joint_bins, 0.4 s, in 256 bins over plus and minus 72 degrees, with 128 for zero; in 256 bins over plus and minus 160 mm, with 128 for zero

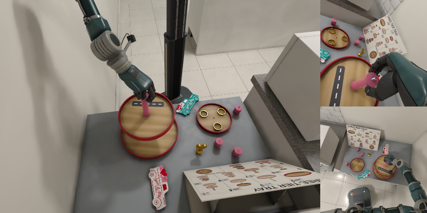R joints 43 101 -74 99 132 -32 -61, 393 -469 1069, 1 0 -100, 86 52 1, 32, tips 14 19 124, 24 66 126, 6 67 126, -10 42 58, -22 41 52. Torso joints 894. Base. Camera 791 -611 1579, -51 27 -81, 50 87 -3

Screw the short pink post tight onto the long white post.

103 135 144 140 88 153 197 46 128 128 128 128 128 128 128 128 128 128 128 128 128 128 128 128 128 128 128
